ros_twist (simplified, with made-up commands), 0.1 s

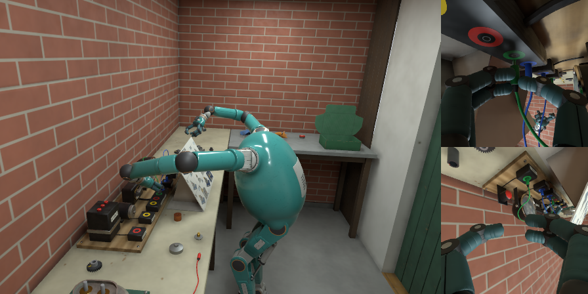R 533 -119 241, 28 75 -59, -92 38 5, 26, tips 0 -22 129, 12 21 130, -12 21 130. L 464 359 84, -20 -75 -63, 95 -30 6, 4, tips 0 13 130, 12 -7 130, -12 -10 131. Base. Camera -287 1508 752, 33 -89 -31, -93 -36 4

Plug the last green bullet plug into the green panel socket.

right_twist: {linear: {x: 0.000, y: 0.000, z: 0.000}, angular: {x: 0.00, y: 0.00, z: 0.00}}
right_gripper: {position: 0.026}
right_thumb: {thumb_x: 0.000, thumb_y: 0.000, thumb_z: 0.000}
right_index: {index_x: 0.000, index_y: 0.000, index_z: 0.000}
right_middle: {middle_x: 0.000, middle_y: 0.000, middle_z: 0.000}
left_twist: {linear: {x: -0.001, y: 0.001, z: -0.026}, angular: {x: 0.00, y: 0.00, z: 0.00}}
left_gripper: {position: 0.001}
left_thumb: {thumb_x: 0.000, thumb_y: 0.000, thumb_z: 0.000}
left_index: {index_x: 0.000, index_y: 0.000, index_z: 0.000}
left_middle: {middle_x: 0.000, middle_y: 0.000, middle_z: 0.000}
cmd_vel: {linear: {x: 0.000, y: 0.000}, angular: {z: 0.00}}
